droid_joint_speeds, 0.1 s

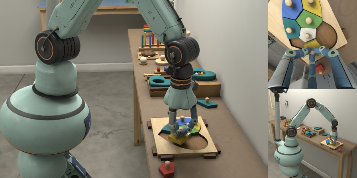R joints 39 26 107 8 41 24, 356 -303 52, 0 0 -100, 37 -93 0, 7, tips 0 -12 144, 11 6 144, -9 5 144. Torso joints 275. Base. Camera 163 -1259 613, 6 92 -40, 100 -7 -1

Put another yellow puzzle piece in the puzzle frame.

[0.01, 0.04, 0.02, 0.01, -0.05, -0.02, 0.90, 0.000, 0.000, 0.000, 0.000, 0.000, 0.000, 0.000, 0.000, 0.000, 0.000, 0.000, 0.000, 0.00]
